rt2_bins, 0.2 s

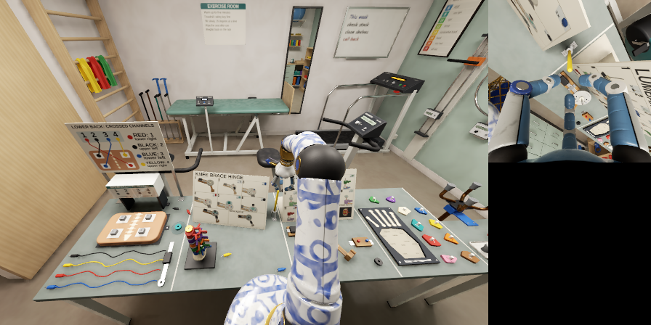R 566 -131 262, 1 0 -100, 26 -97 0, 34, tips 0 -25 146, 21 13 146, -21 12 146. Base. Camera 26 138 852, 78 -12 -61, -15 -99 0

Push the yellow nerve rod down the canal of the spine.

0 130 130 120 128 128 128 204 128 131 127 125 126 127 131 126 127 128 128 128
